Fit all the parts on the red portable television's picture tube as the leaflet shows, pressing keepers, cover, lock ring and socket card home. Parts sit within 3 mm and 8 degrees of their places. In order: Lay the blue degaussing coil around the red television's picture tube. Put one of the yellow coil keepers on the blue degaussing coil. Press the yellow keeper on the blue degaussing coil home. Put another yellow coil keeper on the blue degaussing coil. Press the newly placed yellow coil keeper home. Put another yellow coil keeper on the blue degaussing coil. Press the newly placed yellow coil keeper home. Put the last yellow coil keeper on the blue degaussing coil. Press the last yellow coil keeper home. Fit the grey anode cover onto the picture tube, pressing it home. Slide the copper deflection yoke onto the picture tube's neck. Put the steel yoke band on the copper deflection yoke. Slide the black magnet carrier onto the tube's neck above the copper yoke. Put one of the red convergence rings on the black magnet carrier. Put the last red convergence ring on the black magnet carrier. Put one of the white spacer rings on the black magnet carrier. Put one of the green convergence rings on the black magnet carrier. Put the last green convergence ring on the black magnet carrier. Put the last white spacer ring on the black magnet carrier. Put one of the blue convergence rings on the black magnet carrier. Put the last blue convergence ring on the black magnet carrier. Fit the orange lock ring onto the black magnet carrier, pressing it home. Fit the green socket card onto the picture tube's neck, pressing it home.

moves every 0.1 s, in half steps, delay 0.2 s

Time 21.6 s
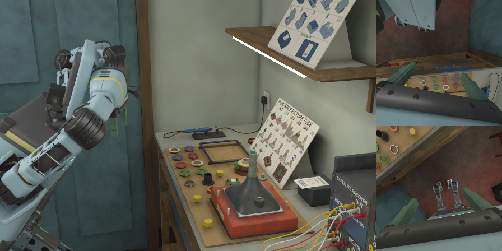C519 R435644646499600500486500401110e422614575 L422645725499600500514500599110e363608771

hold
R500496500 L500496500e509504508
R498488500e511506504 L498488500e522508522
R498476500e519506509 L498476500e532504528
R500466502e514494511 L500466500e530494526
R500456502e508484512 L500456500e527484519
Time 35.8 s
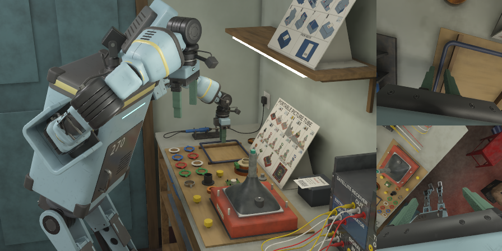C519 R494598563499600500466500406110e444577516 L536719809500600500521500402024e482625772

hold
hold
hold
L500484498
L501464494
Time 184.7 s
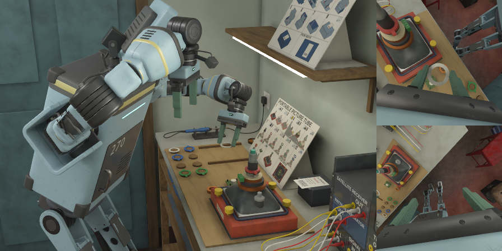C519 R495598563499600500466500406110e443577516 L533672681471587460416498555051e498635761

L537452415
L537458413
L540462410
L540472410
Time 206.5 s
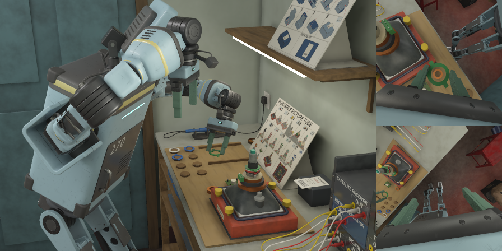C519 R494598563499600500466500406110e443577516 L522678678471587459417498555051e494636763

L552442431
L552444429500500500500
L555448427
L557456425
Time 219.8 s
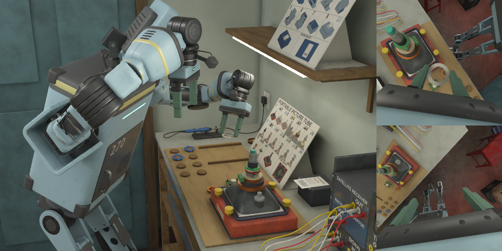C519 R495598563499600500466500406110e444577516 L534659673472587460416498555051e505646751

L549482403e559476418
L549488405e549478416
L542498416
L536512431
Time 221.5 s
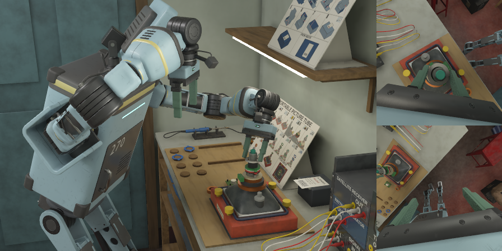C519 R494598563499600501466500406110e443576516 L552670639472587459417499555051e524646720

L500506500
L500508500
L500508500
L500508500
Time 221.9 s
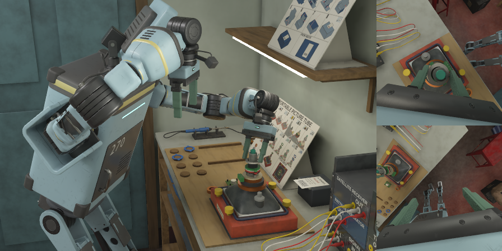C519 R494598563499600501466500406110e443576516 L552671639473587459416500555051e523647720

hold
hold
L500500500
hold
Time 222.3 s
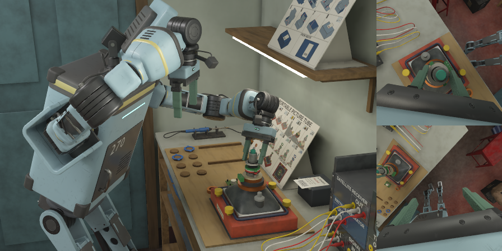C519 R494598563499600501466500406110e443577516 L552672639473587459416499555051e523647720

L500502500
L500510500
L498518500
L498516500
L500508500
L500504500
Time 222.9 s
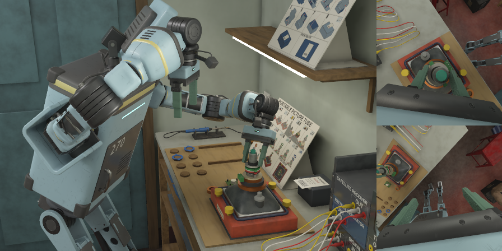C519 R495598563499600501466500406110e443576516 L552675639473587459416500555051e523648721

hold
hold
L500500500500500500515
hold
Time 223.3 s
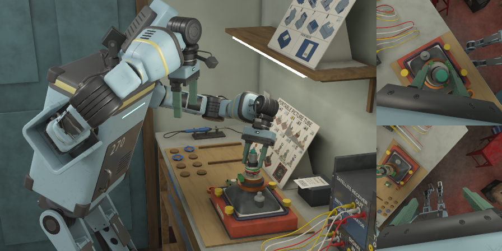C519 R494598563499600500466500406110e443576516 L552675639473587459416500555051e522649721

hold
hold
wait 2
L505486507
L509470516
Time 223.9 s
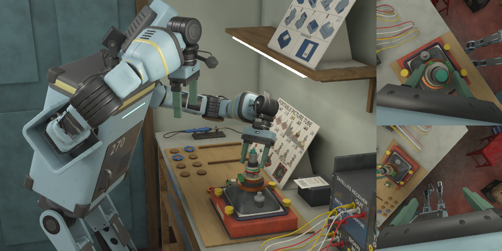C519 R494598563499600501466500406110e443576516 L552675639473587459416500555066e522649721

L512458525
L512454533
L506468552
L496492573
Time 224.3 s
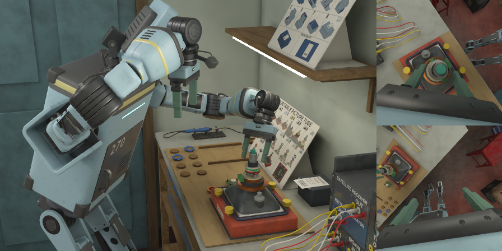C519 R494598563499600501466500406110e443576516 L553670642473587459416500555066e523646722

L489508590
L483516601500500502503
L478522604
L476526603
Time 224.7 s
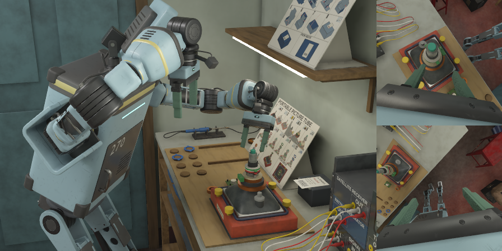C519 R495598563499600501466500406110e443577516 L553666657473587459416500554066e519644734

L473530601
L467532598
L463534597
L461538596
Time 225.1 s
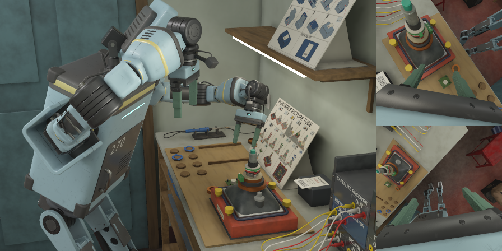C519 R495598563499600501466500406110e443577516 L547672680473587459416499554069e506641752

L458540594
L456540591
L452540589
L449540588
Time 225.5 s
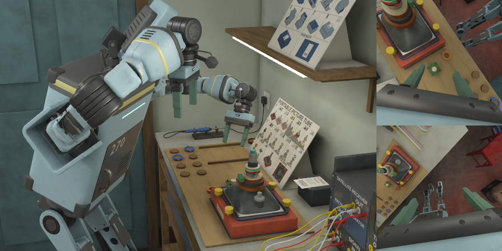C519 R494598563499600501466500406110e443577516 L537681703473587459416500554069e487626770

L445540585
L441540582e460436509
L439540582
L438540578500502500500
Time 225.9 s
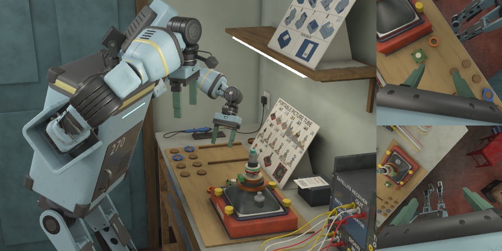C519 R494598563499600501466500406110e443576516 L527689720473587459416500554069e478611773

L432540577
L429538574
L427536572
L425536571
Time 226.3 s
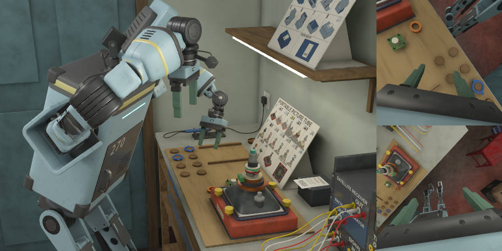C519 R494598563499600501466500406110e443577516 L513698738472587458416500555069e471601774

L422534568
L421532562
L424528557
L430524546
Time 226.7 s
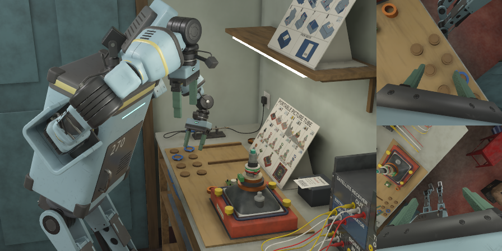C519 R494598563499600501466500406110e443577516 L496705753473587458416500555069e466596774

L449522533
L468518520
L486510508
L496502501
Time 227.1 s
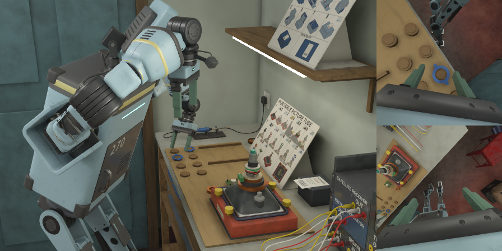C519 R494598563499600501466500406110e443577516 L482711763473587458416500555069e463596774

hold
hold
L500510500500500502500
L502520500
L502528500
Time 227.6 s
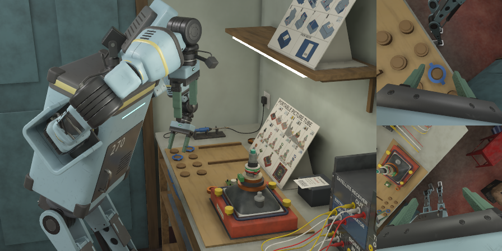C519 R494598563499600501466500406110e443577516 L480712764473587458416500555069e463596775

L500530500
L500528500
L502520500
L500512498
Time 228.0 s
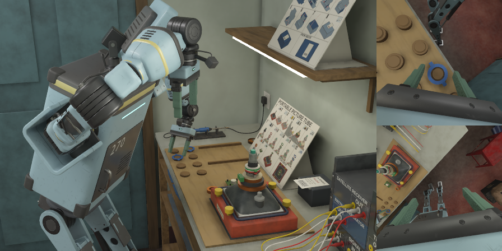C519 R495598563499600501466500406110e443577516 L480718764472586458417500555069e465601775

hold
hold
L500498500502500500460
L500500502502500500460
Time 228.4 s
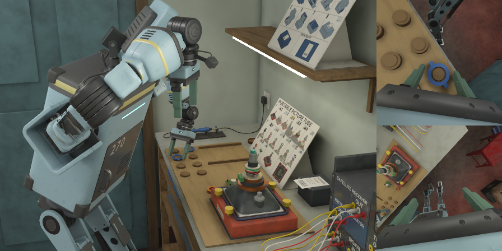C519 R495598563499600501466500406110e443577516 L480721764472586458416500555069e466603776

L500500500500500500460
L500500500500500500460
L500500500500500500490
L500500500500500500490
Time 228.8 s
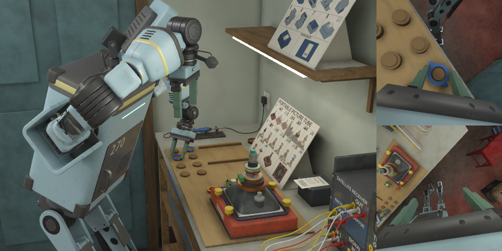C519 R494598563499600501466500406110e443577516 L480721764472587459417499555051e466603776

L500500500500500500490
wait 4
L505488493
L515474485
L531464467
L547460448
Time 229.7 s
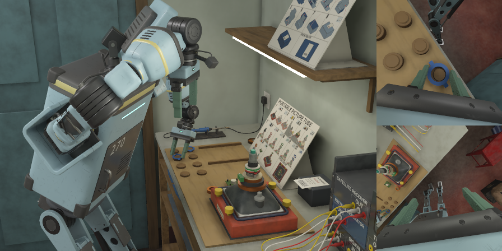C519 R495598563499600500466500406110e443577516 L481719763472587459416499555051e466602775

L555456435
L559454428
L559452426e502496498
L559452426
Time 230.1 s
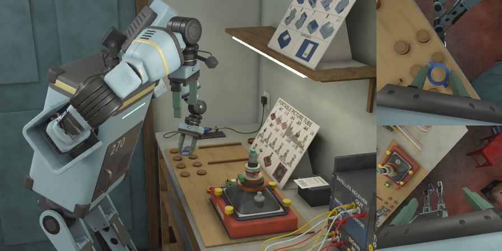C519 R495598563499600500466500406110e443577516 L491710752472587459417499555051e466597774

L557452423
L554452423
L554450423
L551450424
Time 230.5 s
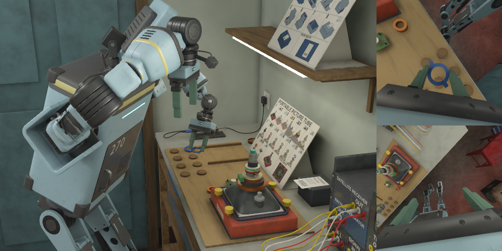C519 R494598563499600500466500406110e443576516 L504699735471587460417498555051e468597774

L550450422
L550448422
L550448422
L548448420
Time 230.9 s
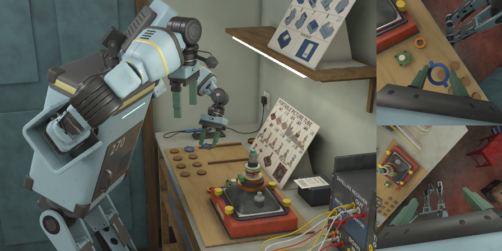C519 R494598563499600500466500406110e443577516 L515688718471587460417498555051e472601774

L546450419
L544450419
L544450417
L544452417
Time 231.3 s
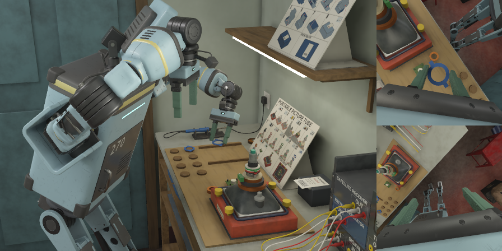C519 R494598563499600500466500406110e443576516 L526677700471587460417498555051e482616772

L541452414
L539454412
L540456410
L538460409
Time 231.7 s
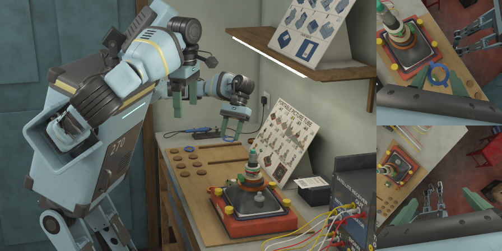C519 R495598563499600500466500406110e443576516 L535666682471587460417498555051e498639760

L538462408e567500415
L536468407e560478422
L535474405e552478418
L532482406e545486415
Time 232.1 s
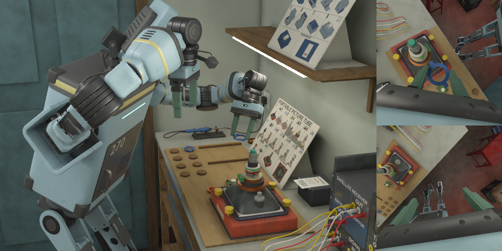C519 R495598563499600500466500406110e443577516 L544657662471587460417498555051e515643740

L526496417
L521510433
L514526460
L505542485
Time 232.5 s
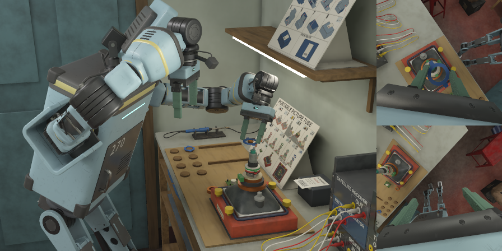C519 R495598563499600500466500406110e444577516 L551654642471587460417498555051e525640722

L500548498
L500548500
L500542500
L500534500
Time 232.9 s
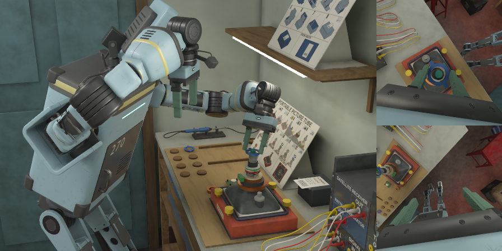C519 R494598563499600500466500406110e443577516 L552663639471587460417498555051e525643718

L500520502
hold
hold
hold
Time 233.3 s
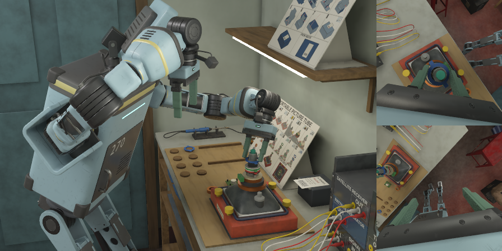C519 R495598563499600501466500406110e443577516 L552670639471587460417498555051e524646719

L500500500
L500502500
hold
L500504500
L500506500
L500508500
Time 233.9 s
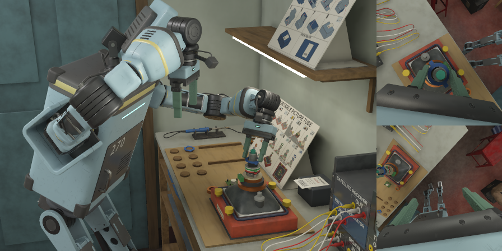C519 R494598563499600501466500406110e443577516 L552670639471587460417498555051e524647719

L500508500
L500508500
L500506500
hold
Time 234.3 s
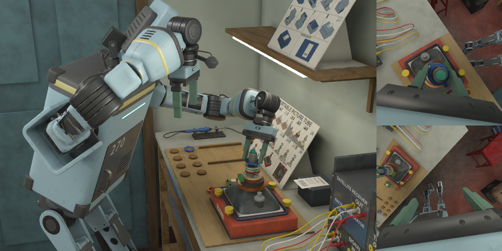C519 R494598563499600501466500406110e443577516 L552671639471587460417498555051e524647720

hold
hold
L500506500
L500514502
L500514502
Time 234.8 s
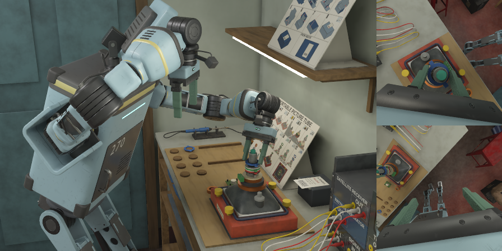C519 R494598563499600501466500406110e443577516 L552672639471587460417498555051e523648720

L500508500
hold
hold
hold
